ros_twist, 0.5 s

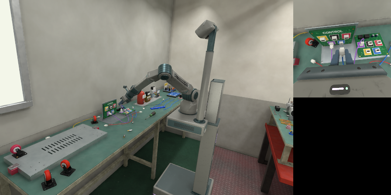R 625 238 156, 70 -3 -71, -3 -100 1, 18. Base. Camera -298 1441 658, 46 -84 -28, -87 -49 6

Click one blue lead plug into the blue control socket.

twist: {linear: {x: 0.065, y: 0.005, z: -0.150}, angular: {x: 0.01, y: 0.00, z: 0.03}}
gripper: {position: 0.000}
cmd_vel: {linear: {x: 0.000, y: 0.000}, angular: {z: 0.000}}
